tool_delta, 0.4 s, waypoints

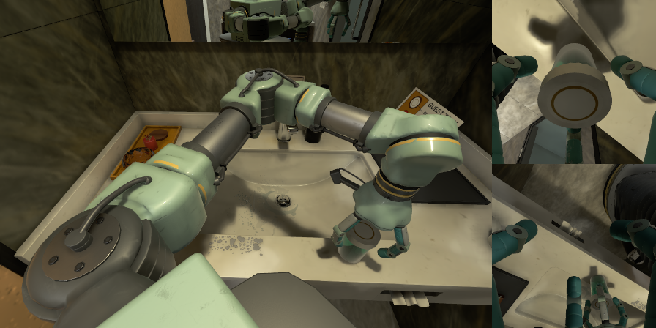R 458 280 54, 1 100 0, -100 1 -6, 79, tips 0 -48 147, 41 23 146, -41 24 147. L 240 422 239, -1 100 0, 26 1 97, 80, tips 0 48 147, 41 -24 146, -41 -24 147. Base. Head 48 42. Camera 495, 0 67 74, 100 0 0

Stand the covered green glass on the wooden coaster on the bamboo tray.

R499501500499501501501t500500500i500500500m500501500 L500500514500499500501t500499500i501500500m500500500 B500500500
